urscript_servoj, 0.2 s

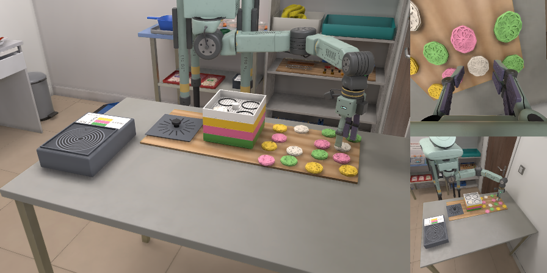R joints -89 94 87 73 87 95 142, 599 493 48, -1 0 -100, -82 58 1, 60. Torso joints 618. Base. Camera 1719 247 656, -86 -16 -49, -17 99 -2
servoj([-1.5575, 1.6441, 1.5145, 1.2700, 1.5205, 1.6509, 2.4724])
rq_move(128)
set_torso([0.618])
set_base([0.000, 0.000, 0.0000])

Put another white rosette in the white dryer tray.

servoj([-1.5581, 1.6420, 1.5159, 1.2738, 1.5217, 1.6482, 2.4700])
